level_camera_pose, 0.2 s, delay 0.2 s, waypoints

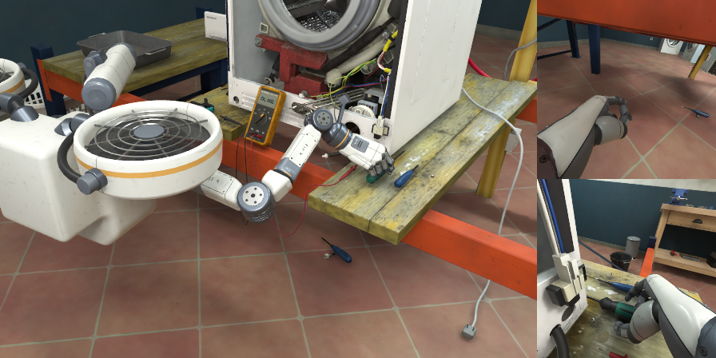R 302 658 1116, 43 85 31, 78 -18 -60, 26, tips 14 18 124, 15 75 125, 7 44 70, -10 40 61, -22 40 56. L -364 982 1414, 71 69 -8, -20 8 -98, 0, tips 33 -78 94, 28 -110 122, 6 -40 64, -10 -38 59, -22 -38 55. Camera 1238, 1 53 85, 100 -1 0
R576664529543585531578482440026t500500500i500500500m500500500r500500500l500500500 L409746604571569492480508402000t500500500i500500500m500500500r500500500l500500500

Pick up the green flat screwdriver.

R576659529543585531578482440027t500499500m500500504r500500505l500500503 L409745604t500500501r500501500l501501501
